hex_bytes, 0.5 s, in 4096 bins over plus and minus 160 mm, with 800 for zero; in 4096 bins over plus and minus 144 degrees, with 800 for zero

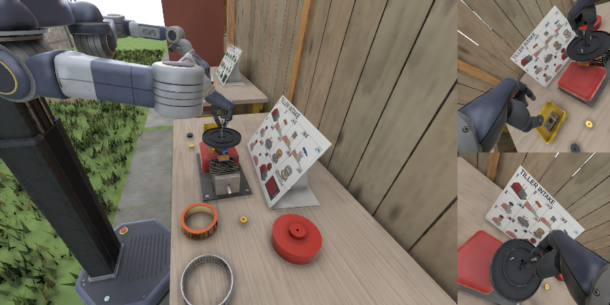R -18 347 711, 0 100 0, 98 0 19, 0, tips 14 34 124, 16 55 126, 6 44 65, -10 42 57, -22 42 52. L -126 283 994, 0 100 0, -98 0 22, 22, tips 15 -21 124, 16 -72 125, 6 -43 74, -10 -40 66, -21 -40 59. Base. Camera 606, 1 56 83, 100 -1 0

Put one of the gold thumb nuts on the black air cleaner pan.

800800800800800800DD08027AE8027F787B7FF8017FE84D7FC7F68318057F2838800800800800800800C66800800800800800800800800800800800800800800800800800800
